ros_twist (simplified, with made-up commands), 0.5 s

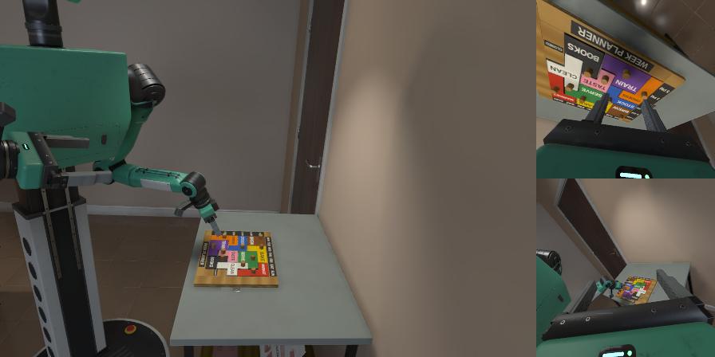R 410 -88 519, 11 98 -17, 94 -16 -30, 110. L 252 407 96, 22 34 -91, -85 53 -1, 60. Base. Camera 1020 -366 727, -54 77 -36, 80 60 7

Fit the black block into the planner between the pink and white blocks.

right_twist: {linear: {x: 0.000, y: 0.000, z: 0.000}, angular: {x: 0.00, y: 0.00, z: 0.00}}
right_gripper: {position: 0.110}
left_twist: {linear: {x: -0.176, y: 0.101, z: 0.048}, angular: {x: 0.00, y: 0.00, z: 0.00}}
left_gripper: {position: 0.060}
cmd_vel: {linear: {x: 0.000, y: 0.000}, angular: {z: 0.000}}
